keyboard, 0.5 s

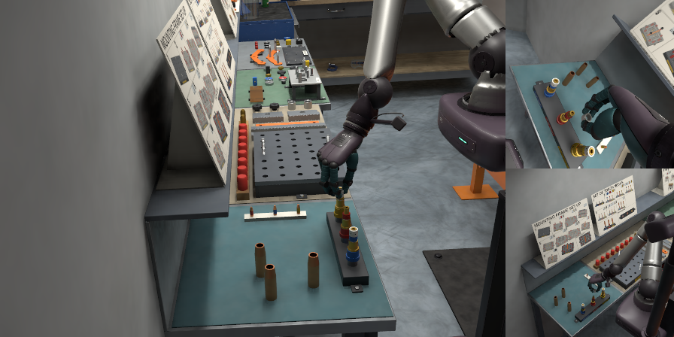R 167 603 1075, 0 100 0, -84 0 -55, 10, tips 16 33 124, 24 57 125, 6 59 126, -10 42 56, -22 42 51. Base. Camera 753, -3 45 89, 100 6 0

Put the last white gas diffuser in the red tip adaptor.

> d6 f14 s12 e1 x10 thumb -1 -5 2 index 0 3 0 middle 0 2 1 ring 0 1 -1
